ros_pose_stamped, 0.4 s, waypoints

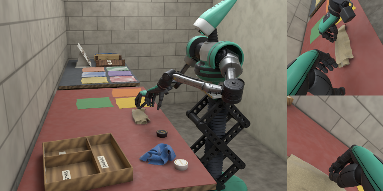R 490 -10 71, 45 0 -89, 89 0 45, 0, tips 15 39 124, 21 52 126, 4 55 125, -13 52 122, -28 53 109. L 428 184 135, 17 7 -98, -34 94 1, 50, tips 15 -14 125, 21 -80 126, 4 -79 125, -13 -80 122, -27 -82 109. Base. Camera 742 1686 641, -16 -95 -28, -99 16 0
right_pose: {position: {x: 0.4904, y: -0.0105, z: 0.0711}, orientation: {x: 0.690, y: 0.686, z: 0.163, w: 0.163}}
right_gripper: {position: 0.0000}
right_thumb: {thumb_x: 0.0152, thumb_y: 0.0395, thumb_z: 0.1244}
right_index: {index_x: 0.0214, index_y: 0.0515, index_z: 0.1260}
right_middle: {middle_x: 0.0038, middle_y: 0.0551, middle_z: 0.1255}
right_ring: {ring_x: -0.0128, ring_y: 0.0520, ring_z: 0.1220}
right_little: {little_x: -0.0279, little_y: 0.0535, little_z: 0.1093}
left_pose: {position: {x: 0.4280, y: 0.1837, z: 0.1349}, orientation: {x: -0.170, y: 0.981, z: 0.020, w: 0.091}}
left_gripper: {position: 0.0500}
left_thumb: {thumb_x: 0.0147, thumb_y: -0.0143, thumb_z: 0.1246}
left_index: {index_x: 0.0208, index_y: -0.0795, index_z: 0.1257}
left_middle: {middle_x: 0.0043, middle_y: -0.0790, middle_z: 0.1251}
left_ring: {ring_x: -0.0127, ring_y: -0.0799, ring_z: 0.1217}
left_little: {little_x: -0.0275, little_y: -0.0819, little_z: 0.1093}
base: {forward: 0.0000, left: 0.0000, turn_left: 0.000}

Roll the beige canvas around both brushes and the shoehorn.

right_pose: {position: {x: 0.4363, y: -0.0076, z: 0.0600}, orientation: {x: 0.709, y: 0.705, z: 0.007, w: 0.006}}
right_gripper: {position: 0.0201}
right_thumb: {thumb_x: 0.0153, thumb_y: 0.0293, thumb_z: 0.1243}
right_index: {index_x: 0.0213, index_y: 0.0640, index_z: 0.1258}
right_middle: {middle_x: 0.0038, middle_y: 0.0647, middle_z: 0.1255}
right_ring: {ring_x: -0.0128, ring_y: 0.0651, ring_z: 0.1219}
right_little: {little_x: -0.0276, little_y: 0.0663, little_z: 0.1094}
left_gripper: {position: 0.0502}
left_thumb: {thumb_x: 0.0148, thumb_y: -0.0141, thumb_z: 0.1245}
left_index: {index_x: 0.0208, index_y: -0.0797, index_z: 0.1257}
left_middle: {middle_x: 0.0043, middle_y: -0.0791, middle_z: 0.1250}
left_ring: {ring_x: -0.0127, ring_y: -0.0800, ring_z: 0.1217}
left_little: {little_x: -0.0274, little_y: -0.0821, little_z: 0.1093}
base: {forward: 0.0001, left: 0.0001, turn_left: 0.000}
